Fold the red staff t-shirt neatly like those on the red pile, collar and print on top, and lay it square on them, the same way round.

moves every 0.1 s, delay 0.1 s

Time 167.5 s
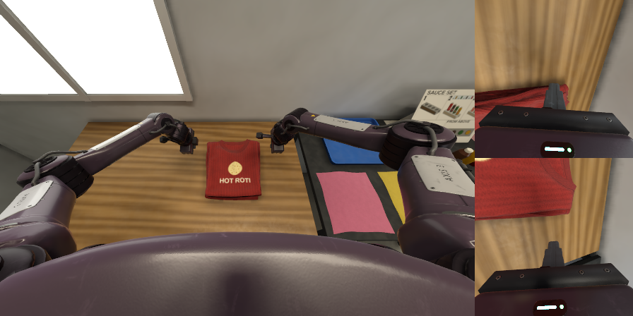C557 R547668368500592538500462592000e596570294 L446668367500593538500462593000e402585281 E500557

hold
R502496492499500500540 L500495492499500500540
R504492485498500500540 L499491485498500500540
R505488479498500500540 L498488480498500500540
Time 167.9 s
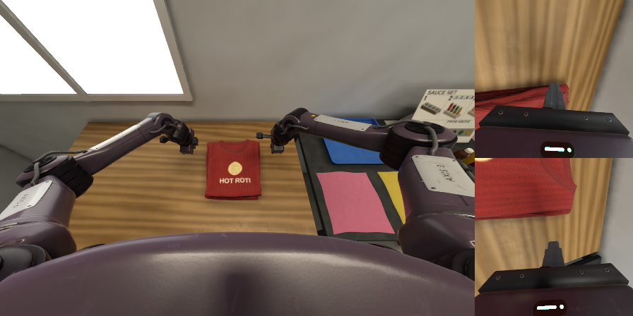C558 R547668367500593537500463593000e597570293 L446668366500593537500463593000e401585281 E500557

R505486475497500500540 L498487475498500500540
R506484470497500500540 L497485471497500500540
R507483467496500500540 L497483468496500500540
R508482465495500500540 L497481466495500500540
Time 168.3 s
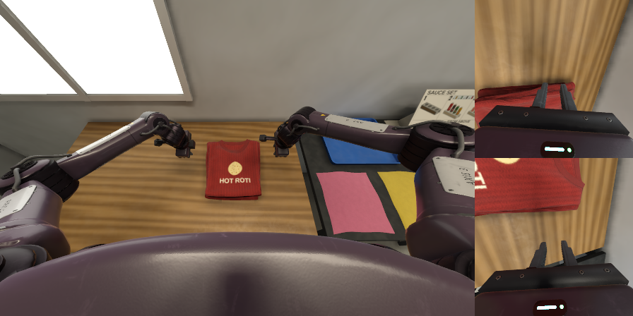C557 R550662356500594534500466594036e604567289 L445662355500594534500466594032e395583276 E500557

R508481464495500500540 L497481465495500500540
R508481463495500500540 L496480464495500500540
R508480462495500500530 L496480463495500500535e488485493
R508480463495500500500 L497480464495500500500e487478495
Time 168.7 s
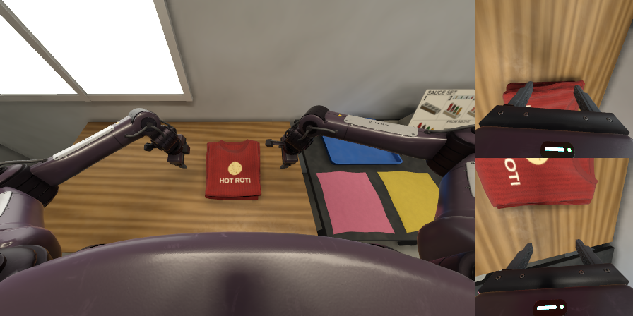C557 R553654341500596527500473596094e612563283 L443654340500596527500473596090e389579271 E500557

R508481464496500500500 L497481465495500500500e489476496
R507483467496500500500 L497483468496500500500e490477495
R507485470496500500500 L497485471496500500500e492478496
R506487475496500500500 L498486475496500500500e494482497
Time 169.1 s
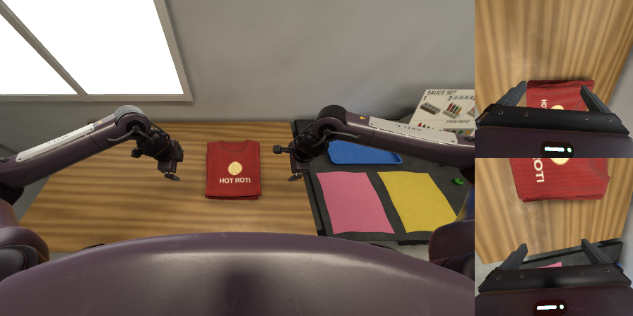C557 R556646326500598521500479598110e619559276 L442645326500598521500479598110e383569268 E500557

R504489479497500500500e505491494 L498489480497500500500e495487496
R502494488 L499494488e497492498
R501498496 Le500498501
hold
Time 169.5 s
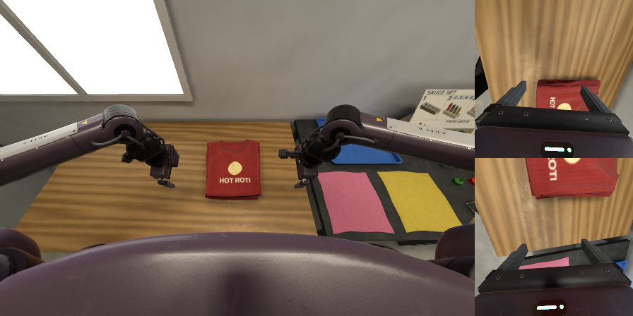C557 R558641317499598518500482598110e622556272 L441641318500598518500482598110e380562266 E500557

L500500499
hold
hold
hold
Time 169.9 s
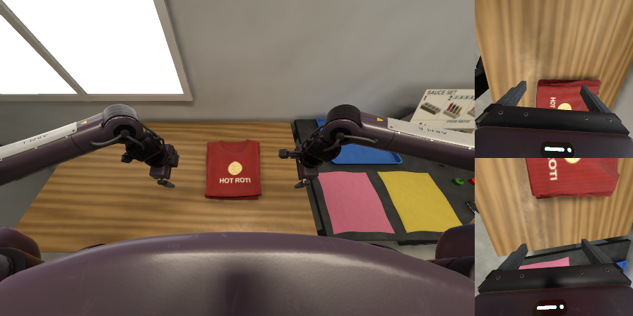C557 R559641317500598517500483598110e622556272 L441641317500599517500483599110e380562266 E500557

hold
hold
hold
hold
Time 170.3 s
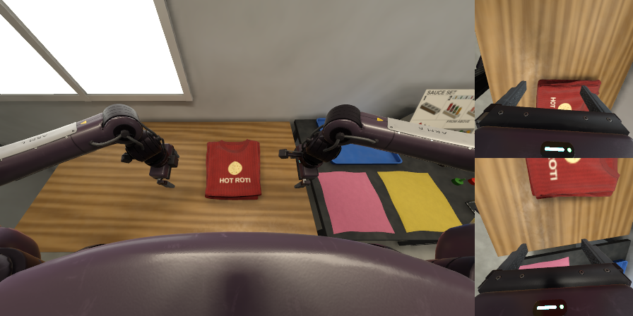C557 R559641317500598518500482598110e622556272 L441641317500598517500483598110e380562266 E500557

hold
hold
hold
hold
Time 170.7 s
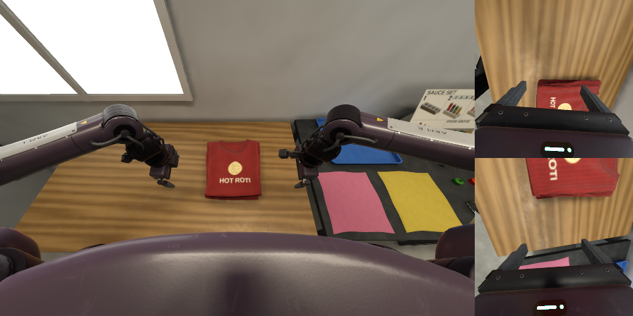C557 R558641317500598517500483598110e622556272 L441641317500598517500483598110e380562266 E500557

hold
hold
hold
hold
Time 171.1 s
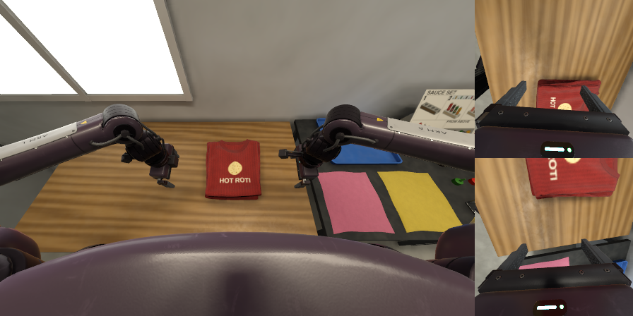C557 R558641317500598518500482598110e622556272 L441641317500598517500483598110e380562266 E500557

done
